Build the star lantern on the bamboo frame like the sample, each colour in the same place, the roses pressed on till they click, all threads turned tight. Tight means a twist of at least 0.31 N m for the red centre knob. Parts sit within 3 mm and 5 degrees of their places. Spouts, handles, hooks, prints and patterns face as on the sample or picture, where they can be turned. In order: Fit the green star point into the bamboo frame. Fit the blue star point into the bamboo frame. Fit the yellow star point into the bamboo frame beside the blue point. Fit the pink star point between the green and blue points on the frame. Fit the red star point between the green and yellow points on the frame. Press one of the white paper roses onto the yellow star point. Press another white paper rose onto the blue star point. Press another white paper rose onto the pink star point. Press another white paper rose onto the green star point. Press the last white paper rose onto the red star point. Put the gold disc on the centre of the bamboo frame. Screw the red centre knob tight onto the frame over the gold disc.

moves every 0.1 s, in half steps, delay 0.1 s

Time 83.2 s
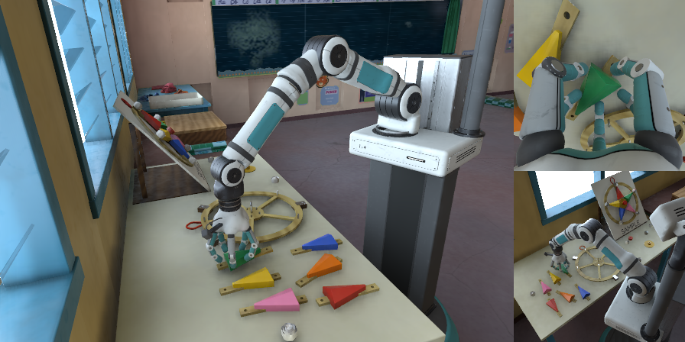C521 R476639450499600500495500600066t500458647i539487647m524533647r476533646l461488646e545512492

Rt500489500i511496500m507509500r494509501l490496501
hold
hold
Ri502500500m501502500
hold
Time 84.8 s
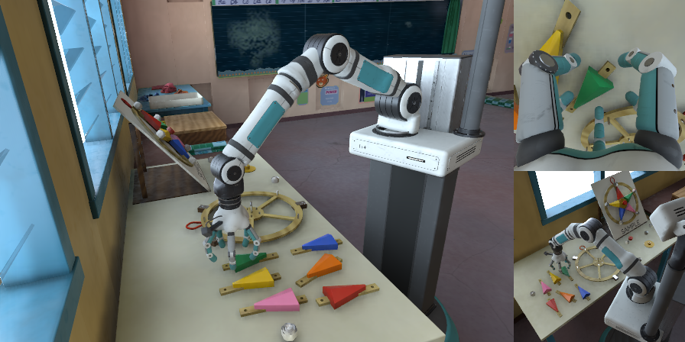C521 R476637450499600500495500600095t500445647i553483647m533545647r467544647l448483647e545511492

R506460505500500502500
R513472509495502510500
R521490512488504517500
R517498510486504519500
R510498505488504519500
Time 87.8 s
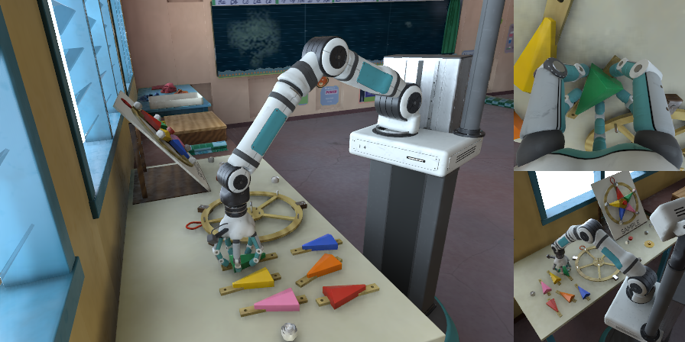C521 R479645452499600500500500600060t500462647i536489647m522531647r478532647l464487647e544512491

hold
R502494502i501500500l502503499
R502488502r500497500
R500482500r500497500
R500480500
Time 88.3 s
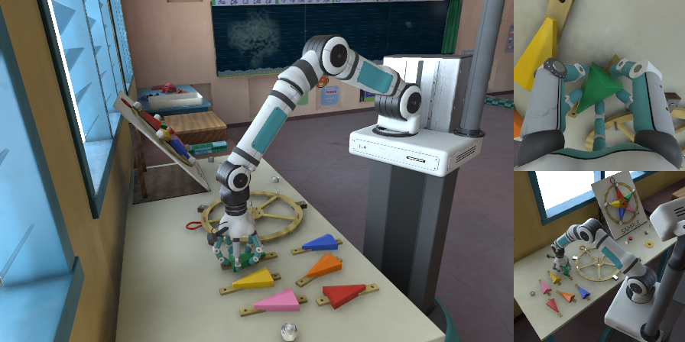C521 R479643452499600500500500600059t500462647i536489647m522530647r479531647l465488646e545511492

R500482502r499497500
R502484502
hold
Rl501503500
R500498502r499497499
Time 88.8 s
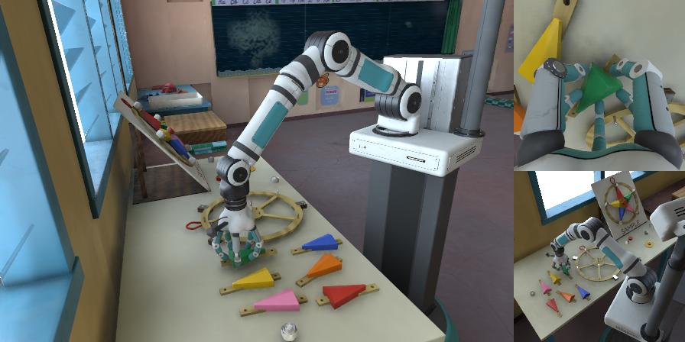C521 R479640452499600500500500600059t500462647i536489647m522530647r478530647l465488646e546509492

Rr500498499l501501500
Rr501501500l500499500
Rr501502500l499498500
hold
hold
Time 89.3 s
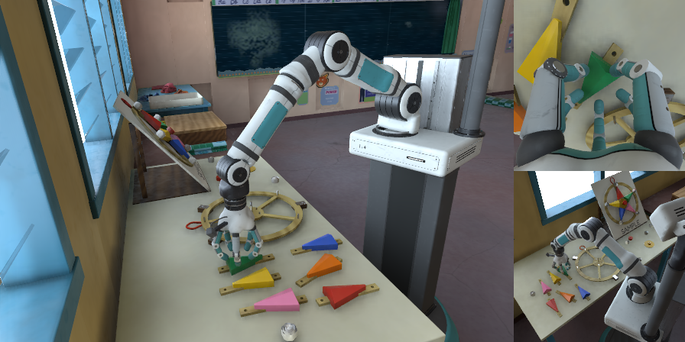C521 R479640452499600500500500600058t500462647i536489647m522530647r478529646l465489646e546509492

R498498498t500499500i501499500m501501500r499502500l498499500
R496498496500498502500t500495500i504498500m503504500r497505500l495498500
R493500493500496504500t500492500i508497500m505507500r495507500l492497500
R491504491500496504500t500491500i509497500m506508500r494508500l491497500
R491510491498496504500
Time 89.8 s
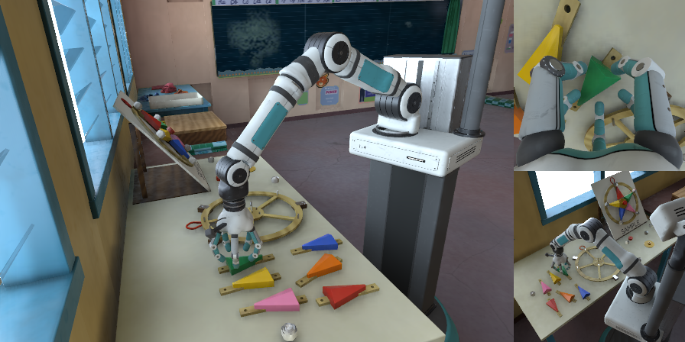C521 R478640451497600499498501600070t500456647i541487647m525535647r475534646l459487647e546510492

R493512493m502503500
R496514498
R500516502500500502500
R502512502
R502506502
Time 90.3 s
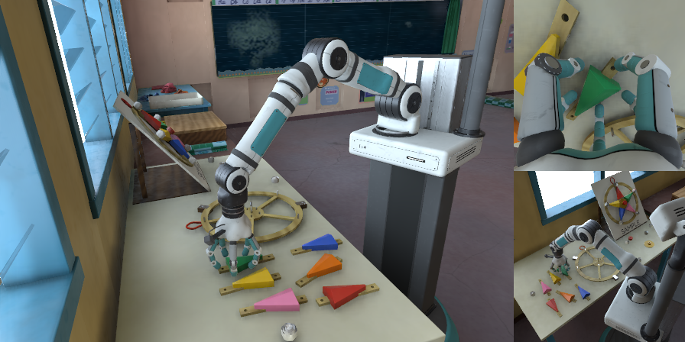C521 R476644450495600499497501600080t500452647i546485647m528539647r472539646l454485647e544513490

R500502502
R500500502
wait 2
Rt500504500i497501500m498497500r502497500l503501500
Rt500507500i493502500m496494500r504494500l507502500
Rt500510500i490503500m494492500r506492500l510503500
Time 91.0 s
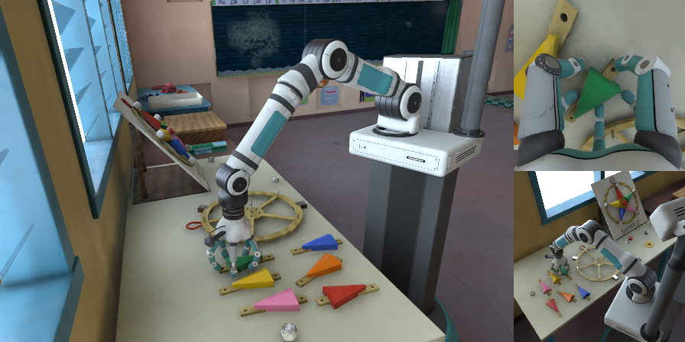C521 R476645449495600499497501600077t500454647i545485647m527538647r472538646l455485647e544514490

Rt500501500i498501500m499498500r501499500l502501500
Rt500501500i498501500m499498500r501499500l502501500
hold
Rt500503500i497501500m498498500r502497500l502501500
hold
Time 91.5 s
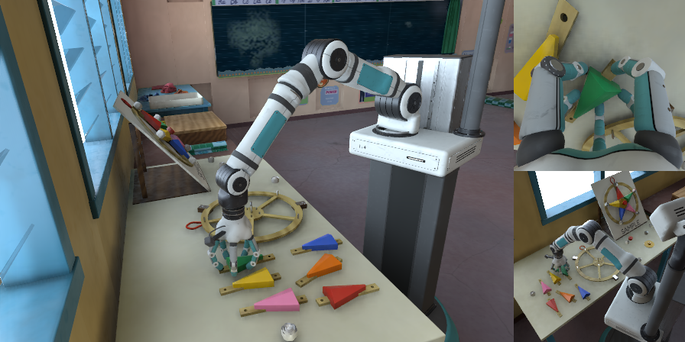C521 R476645449495600498497501600066t500459647i539487647m524533647r476534647l461487647e544514490

hold
hold
hold
hold
hold
hold
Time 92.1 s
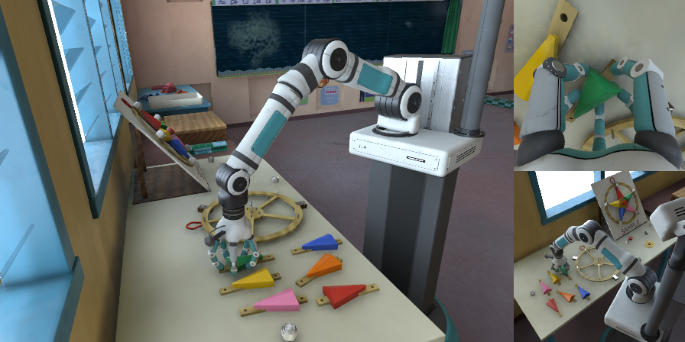C521 R476645449495600498497501600063t500461647i538488647m523532647r476533647l461487647e544514490

hold
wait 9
R502496502
R502492502
R500484502
R500478502
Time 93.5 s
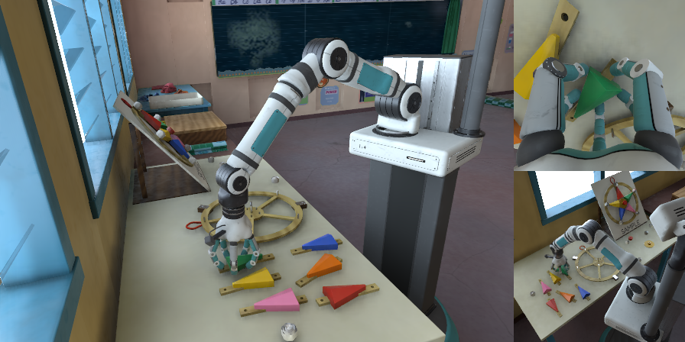C521 R476644450495600499497501600063t500461647i537488647m523532647r477533647l462487647e544513490

R500478500
R502482500
hold
R500496502
hold
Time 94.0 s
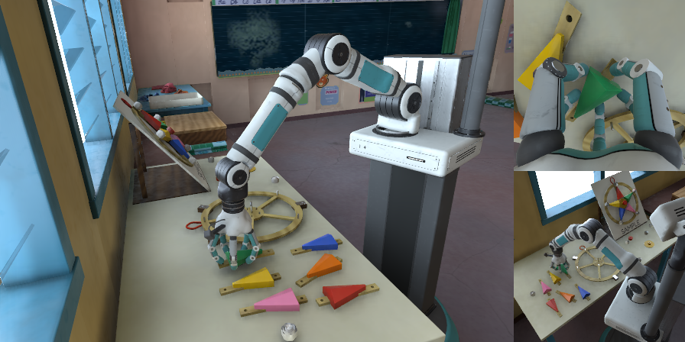C521 R476640449495600499497501600063t500461647i537488647m523532647r477533647l462487647e545511491

hold
R502484502
R502468502500498500500
R501452506500494502500
R501442514498488504500
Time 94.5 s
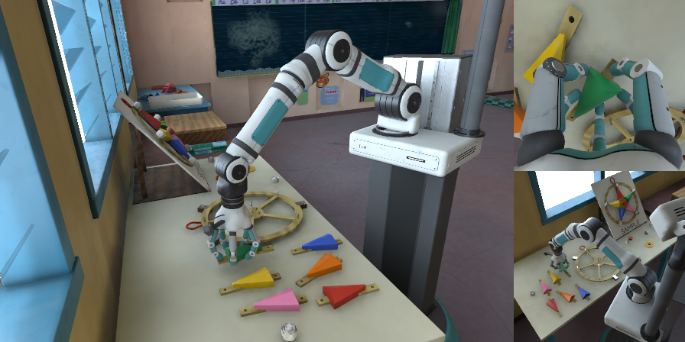C521 R476636450495600498496501600063t500461647i537488647m523532647r477533647l462487647e546509492

R501434532495478510500
R503434553494466518500
R505444571495458526500
R506458583497454530500
R503474589503450528500
